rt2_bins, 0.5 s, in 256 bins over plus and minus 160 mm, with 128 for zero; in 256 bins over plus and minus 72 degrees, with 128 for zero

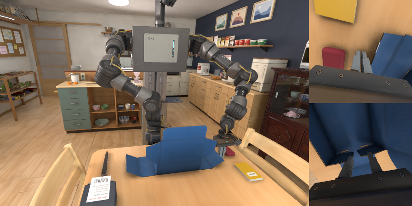R 464 -81 792, 15 1 -99, 99 4 15, 41. L 438 318 729, 0 0 -100, 4 -100 0, 4. Base. Camera 1139 -186 1290, -94 14 -31, 14 99 2

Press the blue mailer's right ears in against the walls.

0 128 128 128 128 128 128 156 129 127 127 128 128 128 238 128 128 128
